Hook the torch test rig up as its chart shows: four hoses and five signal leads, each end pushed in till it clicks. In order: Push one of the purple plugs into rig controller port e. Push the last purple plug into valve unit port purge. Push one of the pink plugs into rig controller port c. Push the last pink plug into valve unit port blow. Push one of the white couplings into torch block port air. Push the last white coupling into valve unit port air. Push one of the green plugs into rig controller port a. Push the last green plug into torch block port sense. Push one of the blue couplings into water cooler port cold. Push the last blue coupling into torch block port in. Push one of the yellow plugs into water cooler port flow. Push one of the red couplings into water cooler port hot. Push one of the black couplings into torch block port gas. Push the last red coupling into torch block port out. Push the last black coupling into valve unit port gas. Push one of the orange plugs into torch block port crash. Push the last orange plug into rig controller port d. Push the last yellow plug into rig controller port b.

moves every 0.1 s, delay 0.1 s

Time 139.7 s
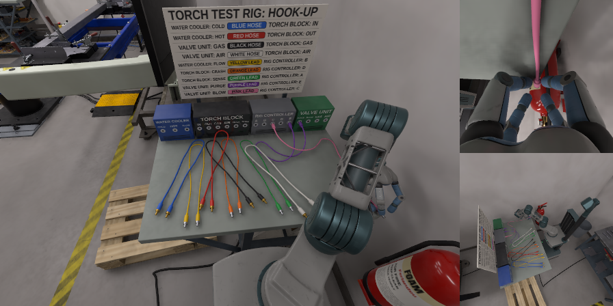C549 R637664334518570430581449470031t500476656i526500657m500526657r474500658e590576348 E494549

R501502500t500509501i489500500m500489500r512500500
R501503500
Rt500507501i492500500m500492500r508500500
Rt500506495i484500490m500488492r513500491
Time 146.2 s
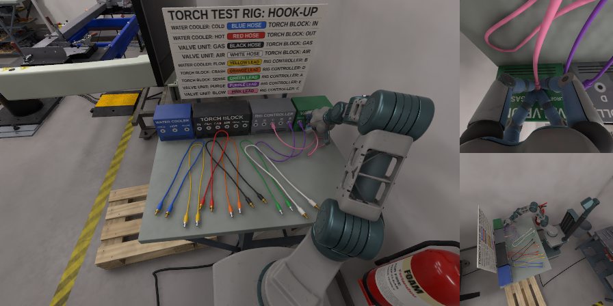C549 R595649435497573568426452548008t500484654i522500657m500510652r491500651e582561334 E494549

R500499503
hold
Rt500510494i475500486m500488492r512500493
Rt500513492i471500482m500484489r516500489
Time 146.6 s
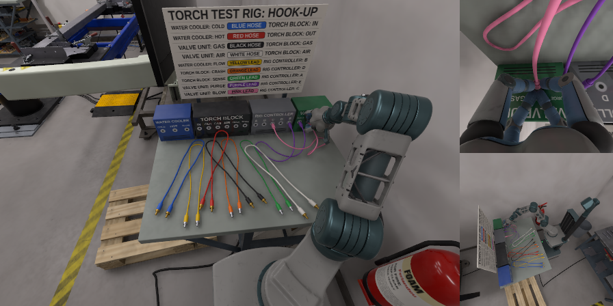C549 R595649436497573568427452548008t500484654i522500657m500510652r491500651e582561335 E494549

Rt500516491i467500479m500480486r519500487
Rt500518489i464500475m500477483r522500483
R500500502t500521486i459500469m500472477r527500478
R500500503t500521486
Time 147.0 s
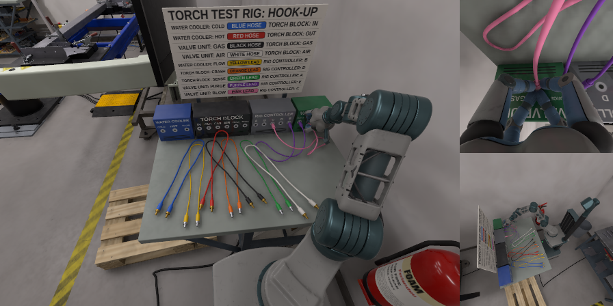C549 R595649436497573568427452548006t500485653i521500656m500510651r492500651e582561335 E494549

R500500504
R500499505
R500499505
R500499506
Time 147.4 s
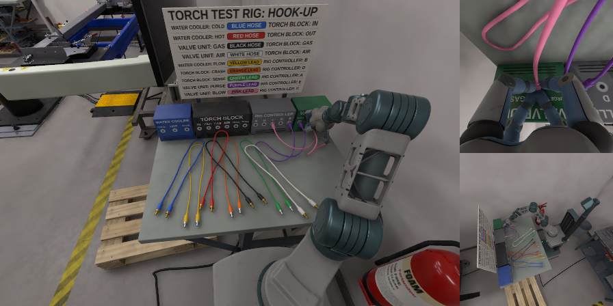C549 R595649437497574568427452548004t500486652i521500656m500509651r492500650e582561335 E494549

R500500506
R499500507
R499499508
R499499509
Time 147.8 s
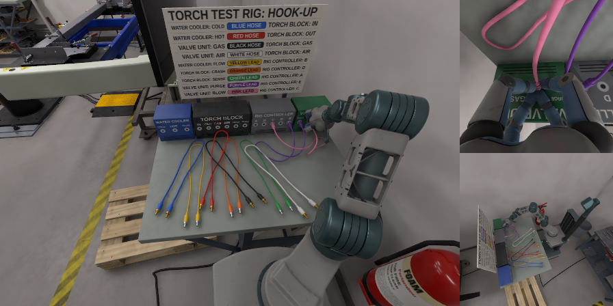C549 R595649438497574567427453549004t500486652i521500656m500509651r492500650e582562336 E494549

hold
hold
hold
hold
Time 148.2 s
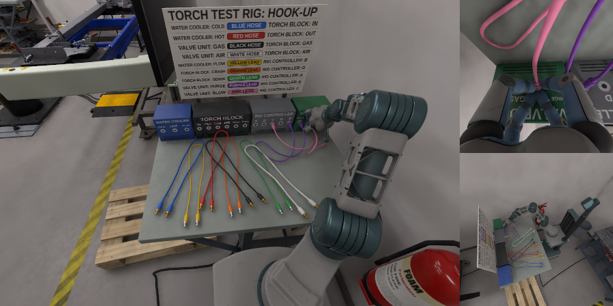C549 R595649438497574567427453549004t500486652i521500656m500509651r492500650e582562337 E494549

hold
R499499503t500517490i462500473m500476481r523500482
R500499500t500506497i477500486m500491493r508500494
R500498498t500493504i497500498m500510504r489500505
R500497496t500488505i505500501m500517506r482500507
